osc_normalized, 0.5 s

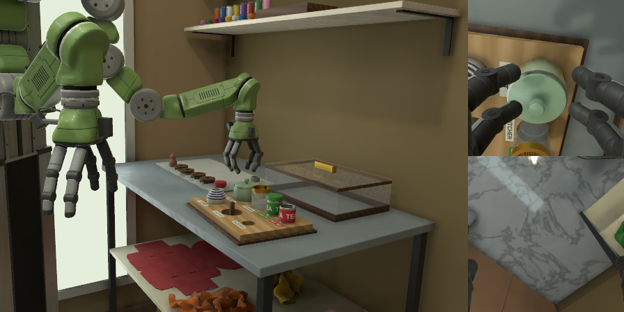R 323 -373 209, 0 0 -100, 0 100 0, 126, tips 18 -74 147, 18 74 147, -18 74 147, -18 -74 147. L 478 341 116, 0 0 -100, 72 69 0, 42, tips 18 29 147, 18 -29 147, -18 -29 146, -18 29 147. Base. Camera 706 -1048 429, -18 96 -19, 98 19 3

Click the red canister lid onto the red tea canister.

[0.000, 0.000, 0.000, 0.000, 0.000, 0.000, -1.00, 0.000, 0.000, 0.000, 0.000, 0.000, 0.000, 0.000, 0.000, 0.000, 0.000, 0.000, 0.000, -0.414, 0.551, -0.095, -0.008, -0.009, -0.001, 0.33, 0.000, 0.000, 0.000, 0.000, 0.000, 0.000, 0.000, 0.000, 0.000, 0.000, 0.000, 0.000, 0.000, 0.000, 0.000]
